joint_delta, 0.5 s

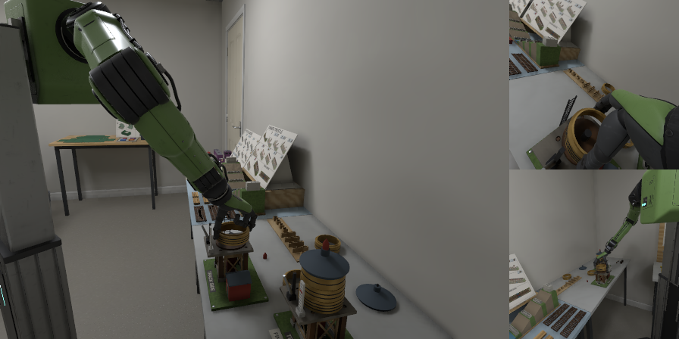R joints -51 63 110 -25 81, 280 -401 146, 4 14 -99, 95 -30 -1, 90, tips 14 -6 124, 24 99 125, 6 100 125, -10 43 56. Torso joints 909. Base. Camera -264 -889 524, 77 59 -26, 61 -79 3

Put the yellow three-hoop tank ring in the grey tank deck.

R532433502455454485t502515502i499491502m500494500r500499501 B500500500
